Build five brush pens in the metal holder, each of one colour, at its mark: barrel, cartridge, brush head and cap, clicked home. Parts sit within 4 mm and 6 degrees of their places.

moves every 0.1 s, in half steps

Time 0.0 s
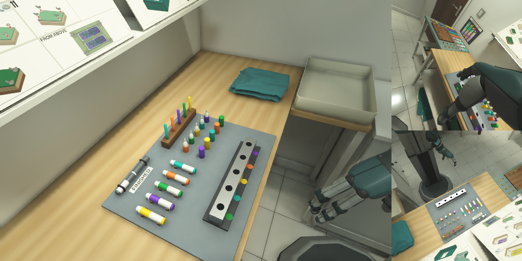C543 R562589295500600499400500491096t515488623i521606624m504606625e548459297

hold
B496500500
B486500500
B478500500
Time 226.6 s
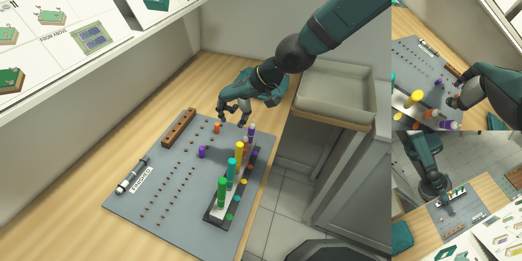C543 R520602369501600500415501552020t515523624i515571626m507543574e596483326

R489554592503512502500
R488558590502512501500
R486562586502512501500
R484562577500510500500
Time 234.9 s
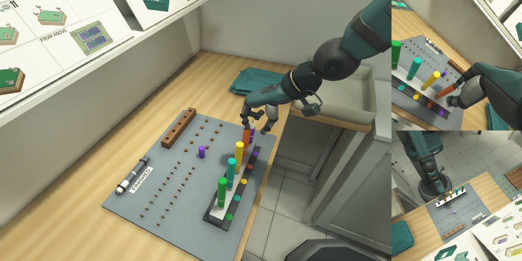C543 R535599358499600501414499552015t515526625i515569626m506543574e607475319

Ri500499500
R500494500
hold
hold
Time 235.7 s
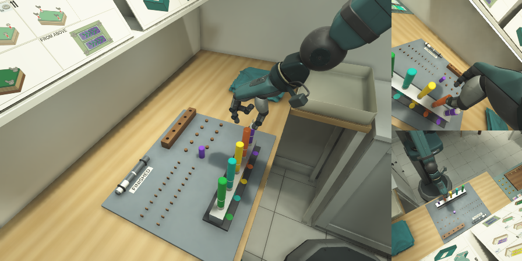C543 R526596359499600500414499550020t515523625i515571626m506543574e604477320

R421552528
R426564531
R435570532502498501500
R440574531
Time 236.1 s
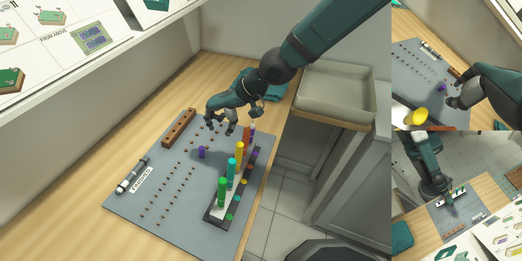C543 R511608366499600499413500549020t515523625i515571626m506543574e588488328

R447574528502498501500
R454568523501498498500
R468554517
R479536510
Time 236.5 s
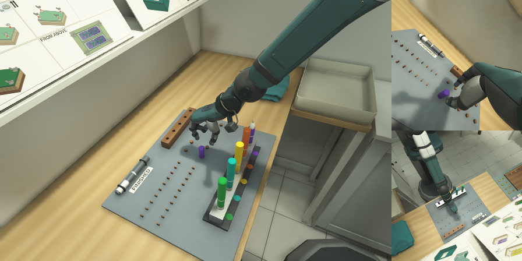C543 R501622371500600500412501548020t515523625i515571626m506543574e577501333

R490516505
R496504502
hold
hold
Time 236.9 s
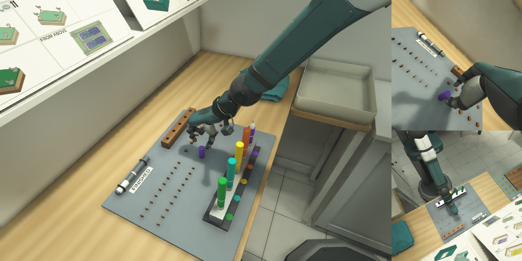C543 R500624371500600500412500548020t515523625i515571626m506543574e576503334

R502522501
R500542500501498498500
R500548500
R500538500500500500500
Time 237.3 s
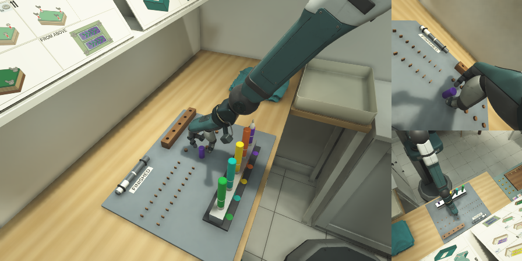C543 R500632371501600500412501547020t515523625i515571626m506543574e573508336

R500520500
R500506500
hold
hold
Rt500506500i500493500
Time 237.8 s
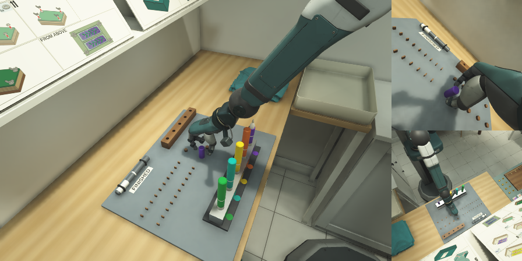C543 R500633371500600500412500548020t515523625i515571626m506543574e572509336

hold
Rt500506500i500492500
Rt500505500i501492500
Rt500505500i501492500
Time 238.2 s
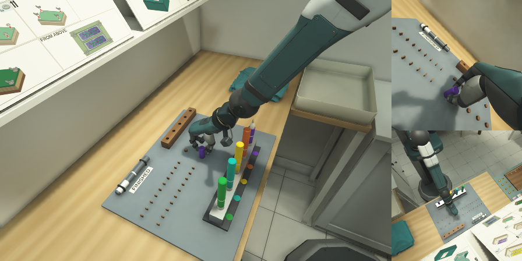C543 R500633371500600500412500548008t515529625i515562626m506543574e572509336

Ri501492500
Rt501504499i501494498
Rt501509497i501490496m500500497
Rt501513496i502487495
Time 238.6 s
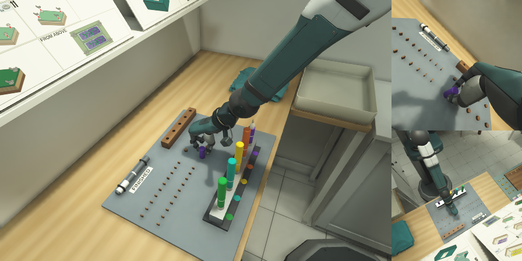C543 R500633371500600500412500548007t515530625i516559626m506543573e572509336

Ri502488496m500500497
R503488499m500500497
R504466500m500500497
R518442502500502500500m500500497
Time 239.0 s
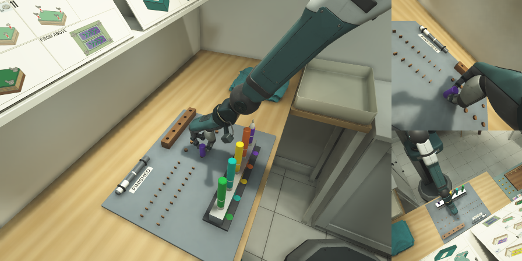C543 R500629371500600500412500548006t515530624i516559626m506544569e573507336

R541428503500504500500t501510497i501490496m500500497
R562424504500506500500t501506498i501494498m500500497
R572426506500508500500t501508498i501493498m500500497
R574430507500510500500t501509497i501492497m500500497
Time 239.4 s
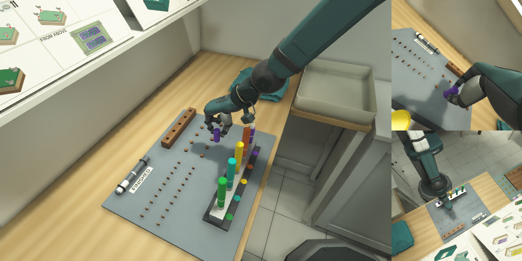C543 R513613372499600501415499552007t515530624i516560626m506544566e585493332

R577430506498510499500t501511497i501490497m500500497
R578430507499510497500i502489496m500501498
R578428507499510497500t501512497i502488496m500501498
R574434507499510497500
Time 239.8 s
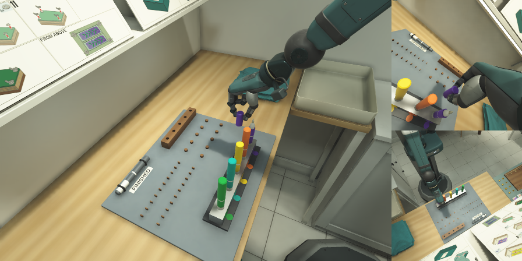C543 R529598373500600500419500558007t515530624i516559625m506545563e600481327

R567444507500510500500
R550468508500508500500
R527500506
R510516504t501510497i501490497
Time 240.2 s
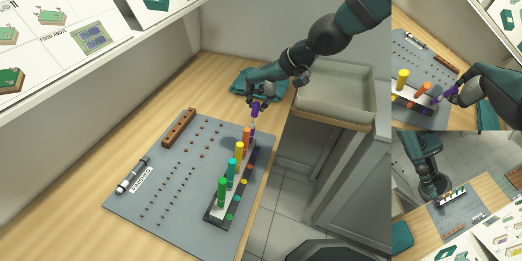C543 R538594374500600500421500562007t515530624i516559625m506545563e609476323

R503512502499500497500t501506498i501494498
R502502501t501505499i501495499m500500501
Rm500500502
Rm500500503
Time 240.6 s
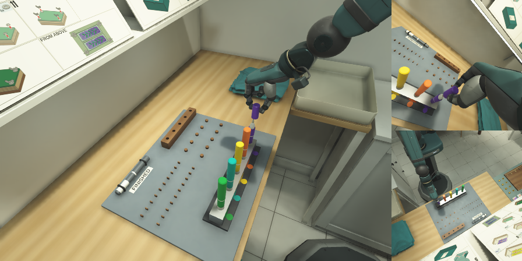C543 R538595374501600500421500562007t516530624i516560626m507545564e608476323

hold
hold
R501514503501502503500
R500530504501504506500
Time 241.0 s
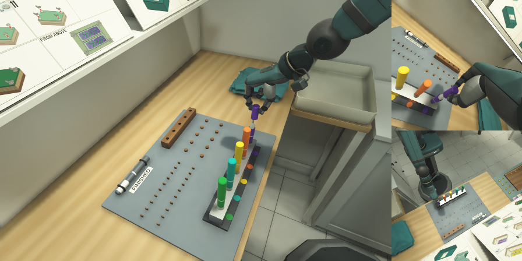C543 R538597375499600500422499562008t516530624i516560626m507545565e608476324

R501538503501504506500
R499538502
R500532500
R500522500
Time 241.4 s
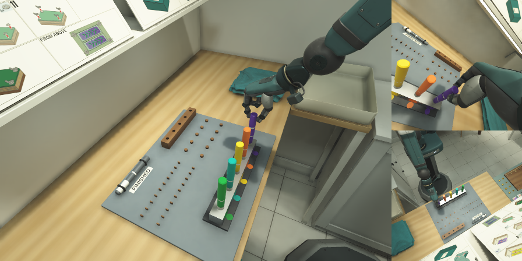C543 R538604375497600501423498563008t516530624i516560626m507545566e603479328

R500512500
hold
hold
hold
R500498500t500503499i500497499
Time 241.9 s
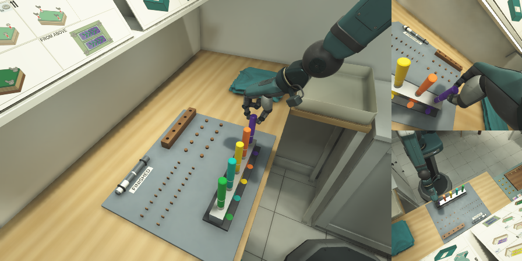C543 R538605375497600501423498563008t516530624i516560626m507545566e602480328

Rt500501500i500499500
R500498500t500498500i500502500
R500494500t500496500i500504500
R500484500t500494500i500508499m500500502
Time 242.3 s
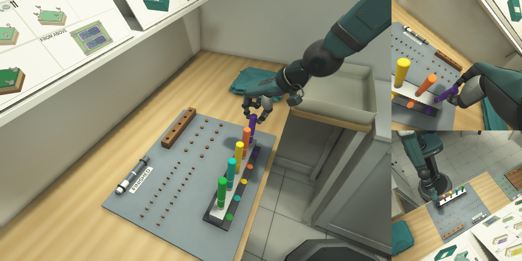C543 R538604375497600501423498563011t515528624i516562626m507545566e603480328

R501474498m500501503
R506468494t500499500i500504500m500499506
R511470490t500502500
R517480485501498498500i500499500m500500503
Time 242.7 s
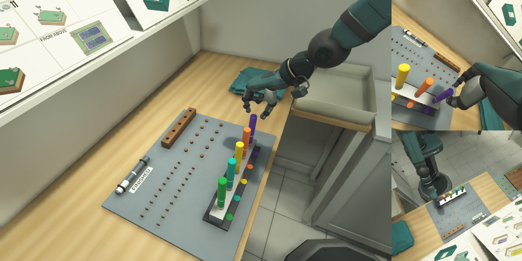C543 R539598374497600501423497563017t515525624i516569626m507544571e607477325

R520494480501496498500m500500502
R514506485i499499500m500500502
R506510494
R501514498
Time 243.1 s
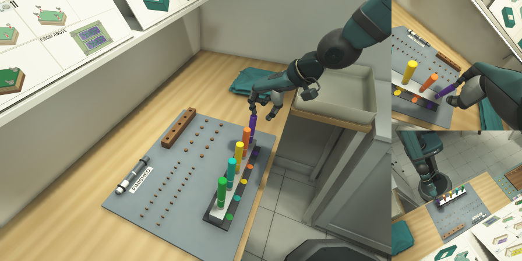C543 R542599371498600501422498562015t516526624i515568626m507544573e609476323

R500518500m500500501
R500522500
R503528499
R503528499i500501500
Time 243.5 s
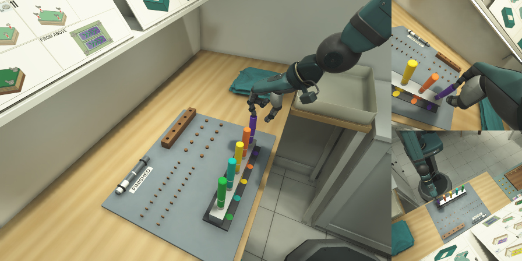C543 R541600371496600503422495562013t516526624i515566625m507544574e607476324

R506524499
R504510498i500504501
R504496500i500505502
R502486501i500505502
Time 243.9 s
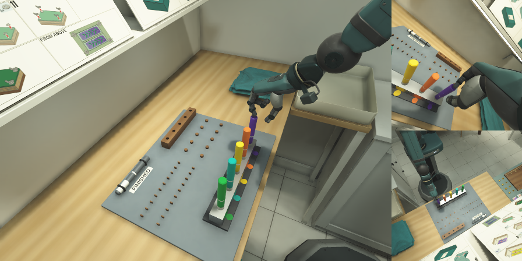C543 R542600371497600502422497562014t516526624i515567625m507544574e608476323

R502480501
Ri500499500
hold
R499500502
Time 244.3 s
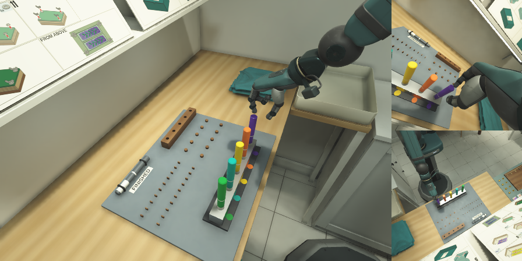C543 R542597371498600501422498562015t516526624i515569626m507544574e610475322

hold
R501494498t500494500i500505499
R504470498t500482500i500517499
R507442497t500482500i500517500
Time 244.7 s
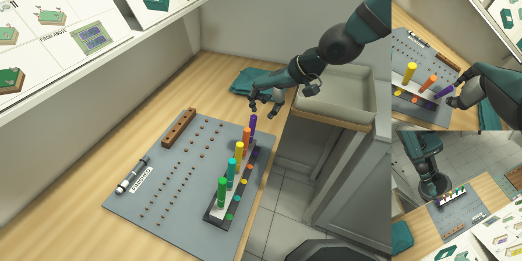C543 R542595371498600501422498562023t515520625i515574625m507544574e612474321

R509422494502500501500
R509420494
R506436494
R504458498500500500500
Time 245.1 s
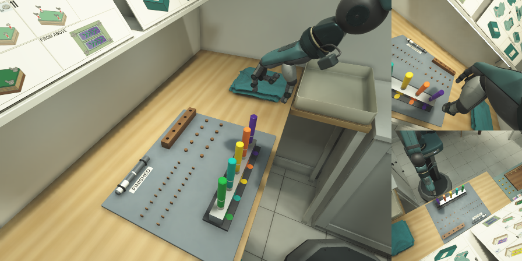C543 R544579370497600502422497562042t515508624i515586626m507544574e622470312

R501480498
hold
hold
hold
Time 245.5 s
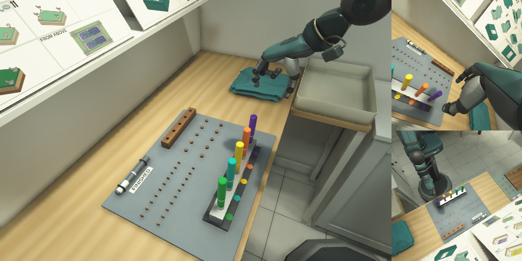C543 R544577369497600502422497562042t515507624i515586626m507544574e624470311

hold
hold
hold
hold
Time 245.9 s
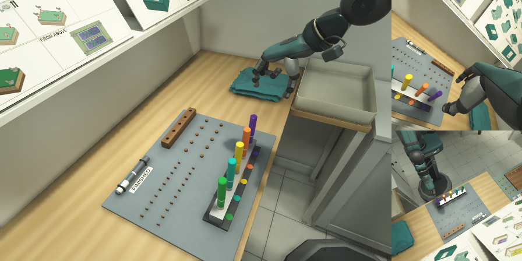C543 R544577369497600502422497562042t515507624i515586626m507544574e624470311

hold
hold
hold
hold
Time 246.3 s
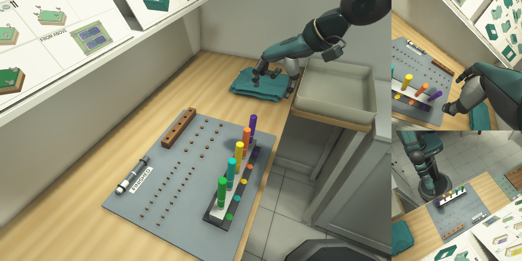C543 R544577369497600502422497562042t515507624i515586626m507544574e624470311

done
